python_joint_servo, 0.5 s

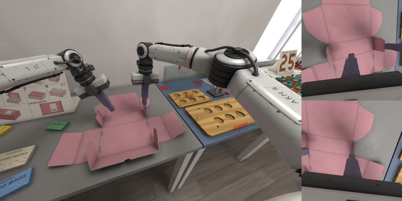R joints 104 15 -103 53 112 -91 37, 586 -123 98, -6 8 -100, -2 -100 -7, 0. L joints 104 17 -104 58 -58 77 -144, 585 50 99, -1 -34 -94, -2 -94 34, 0. Torso joints 295. Base. Camera 153 -26 439, 77 -24 -60, -29 -96 0
right.servo_j([1.811, 0.263, -1.806, 0.917, 1.953, -1.580, 0.649])
right.gripper.move(0.000)
left.servo_j([1.808, 0.297, -1.820, 1.018, -1.004, 1.337, -2.509])
left.gripper.move(0.000)
torso.move(0.295)
base.move(0.000, 0.000, 0.000)

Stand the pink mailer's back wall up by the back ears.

right.servo_j([1.803, 0.156, -1.827, 0.748, 1.947, -1.679, 0.596])
right.gripper.move(0.030)
left.servo_j([1.933, 0.239, -1.950, 0.986, -1.071, 1.589, -2.489])
left.gripper.move(0.030)
torso.move(0.296)
